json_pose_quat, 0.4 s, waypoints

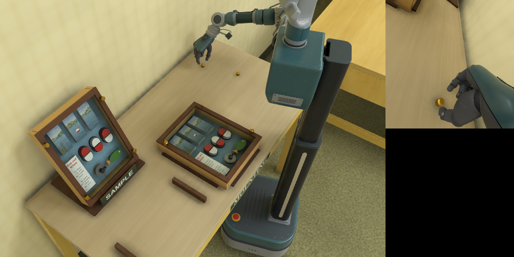R 460 -403 44, 1 1 -100, 64 77 1, 21, tips 15 22 125, 16 72 126, 6 43 74, -10 40 66, -22 39 59. Base. Camera 100 1062 1326, 17 -61 -77, -96 -27 0
{"arm": {"position": [0.460, -0.403, 0.044], "rotation": [0.001, 0.339, 0.941, 0.007], "gripper": 0.021, "thumb": [0.015, 0.022, 0.125], "index": [0.016, 0.072, 0.126], "middle": [0.006, 0.043, 0.074], "ring": [-0.010, 0.040, 0.066], "little": [-0.022, 0.039, 0.059]}, "base": [0.000, 0.000, 0.000]}

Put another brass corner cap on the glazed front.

{"arm": {"position": [0.460, -0.402, 0.038], "rotation": [0.003, 0.338, 0.941, 0.004], "index": [0.015, 0.072, 0.126], "little": [-0.021, 0.040, 0.060]}}
